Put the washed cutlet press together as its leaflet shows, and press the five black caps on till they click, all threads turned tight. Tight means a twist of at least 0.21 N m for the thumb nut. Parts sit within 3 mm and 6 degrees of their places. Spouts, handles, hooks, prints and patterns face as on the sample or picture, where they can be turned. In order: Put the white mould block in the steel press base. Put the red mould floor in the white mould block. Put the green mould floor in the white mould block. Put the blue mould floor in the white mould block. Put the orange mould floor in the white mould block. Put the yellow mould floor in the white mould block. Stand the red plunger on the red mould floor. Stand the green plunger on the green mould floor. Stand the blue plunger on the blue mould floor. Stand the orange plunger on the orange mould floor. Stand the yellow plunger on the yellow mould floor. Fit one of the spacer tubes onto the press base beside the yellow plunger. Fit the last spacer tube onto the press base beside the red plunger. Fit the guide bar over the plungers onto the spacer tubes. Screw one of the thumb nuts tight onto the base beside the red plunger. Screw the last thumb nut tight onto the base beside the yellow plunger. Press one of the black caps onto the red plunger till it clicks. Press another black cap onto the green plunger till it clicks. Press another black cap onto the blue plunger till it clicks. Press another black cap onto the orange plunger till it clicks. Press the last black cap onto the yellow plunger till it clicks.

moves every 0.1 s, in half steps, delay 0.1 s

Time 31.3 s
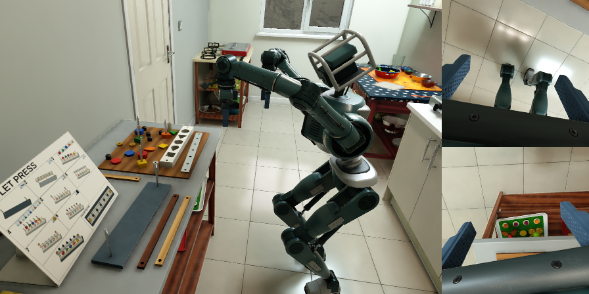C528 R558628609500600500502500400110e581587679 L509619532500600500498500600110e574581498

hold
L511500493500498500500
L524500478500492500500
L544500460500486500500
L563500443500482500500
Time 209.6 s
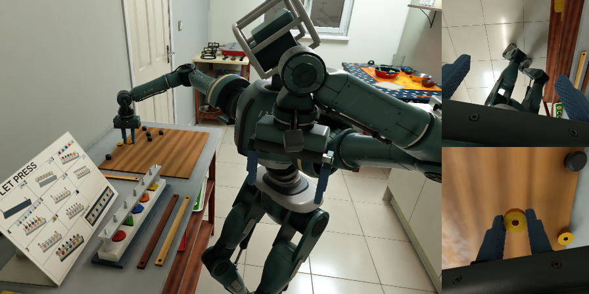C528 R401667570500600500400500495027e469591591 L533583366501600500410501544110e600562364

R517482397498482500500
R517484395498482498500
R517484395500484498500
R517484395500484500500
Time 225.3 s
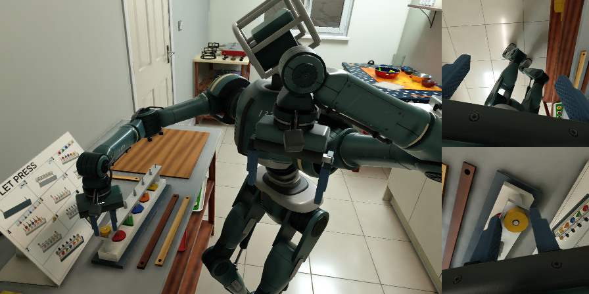C528 R424657418499600501422500437037e443605490 L533583366501600500410500544110e600562364

R500500500500390500500
R500500500500390500500
R500500500500390500500
R500500500500390500500
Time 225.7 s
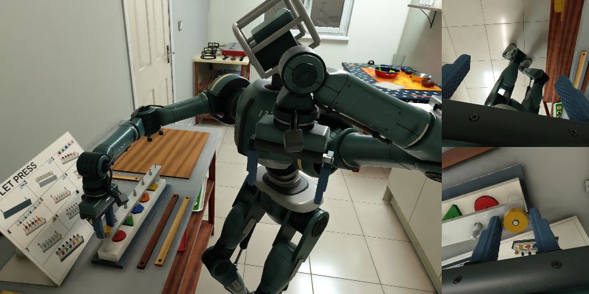C528 R424657418499600501493501400037e442603490 L533583366501600500410500544110e600562364

R500500500500390500500
R500500500500390500500e500502500
R500500500500392500500
R500500500500398500487
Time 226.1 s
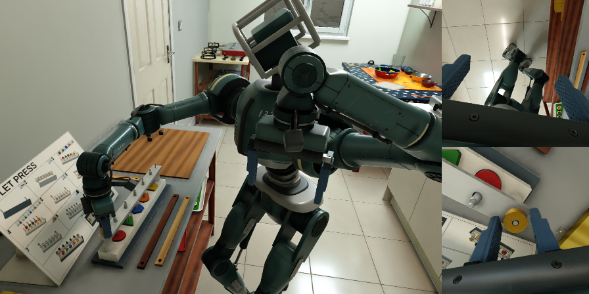C528 R424657418500600500569501427037e442603490 L533583366501600500410500544110e600562364

R500498500500434500500
R500500500500476500500
R500500500500496500500
hold
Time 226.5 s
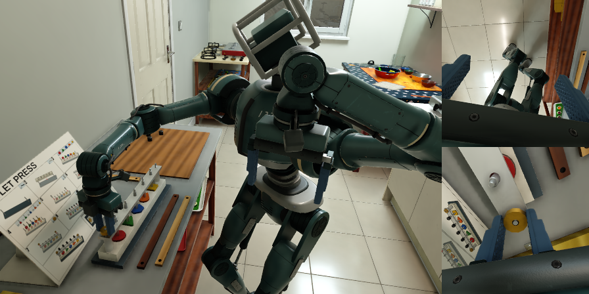C528 R424657418500600500591500459028e442603490 L533583366501600500410500544110e600562364

R500500500500500500494
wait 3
R500500500500546500500
R500502500500592500500
R500502500500608500500
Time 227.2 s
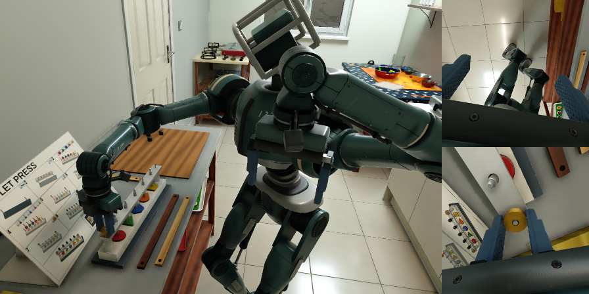C528 R424657418500600500579501439027e442603490 L533583366501600500410500544110e600562364

R500502500500608500500
R500502500500610500500
R500500500500610500500
R500500500500610500500
